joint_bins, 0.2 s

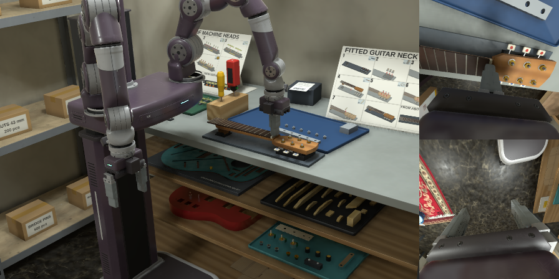R joints 32 19 34 117 0 11 -32, 300 -339 86, 0 0 -100, 0 100 0, 94. L joints 17 19 43 101 -2 17 -106, 368 284 75, 1 2 -100, 100 -2 1, 0. Torso joints 747. Base. Camera 1300 -1155 767, -60 70 -39, 77 63 -5

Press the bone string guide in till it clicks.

128 128 128 128 128 128 128 255 128 129 128 128 128 128 128 0 128 128 128 128
